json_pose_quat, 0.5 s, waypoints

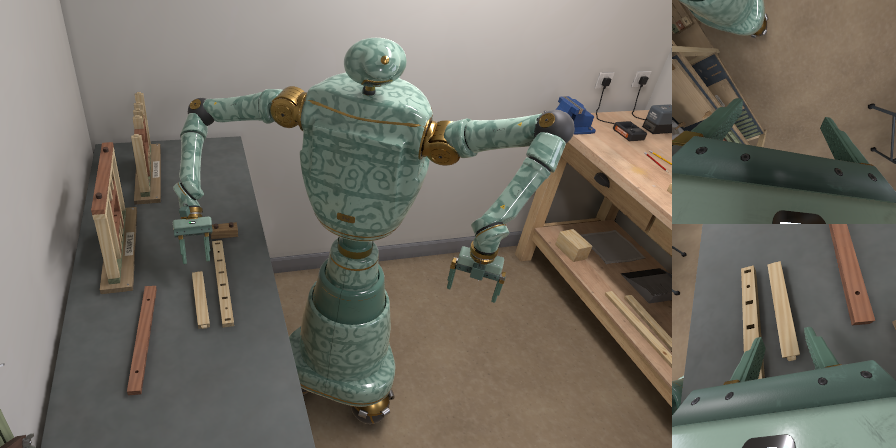R 424 -370 917, 57 42 -71, 60 -80 1, 56. L 310 422 1008, 0 0 -100, 1 100 0, 110. Base. Camera 1488 399 2021, -76 -25 -60, -35 93 7
{"right": {"position": [0.424, -0.370, 0.917], "rotation": [0.117, -0.878, -0.291, -0.361], "gripper": 0.056}, "left": {"position": [0.310, 0.422, 1.008], "rotation": [0.001, 0.003, 1.000, 0.001], "gripper": 0.110}, "base": [0.000, 0.000, 0.000]}

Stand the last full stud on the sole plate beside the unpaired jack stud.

{"right": {"position": [0.429, -0.367, 0.858]}, "left": {"position": [0.310, 0.422, 1.007]}}
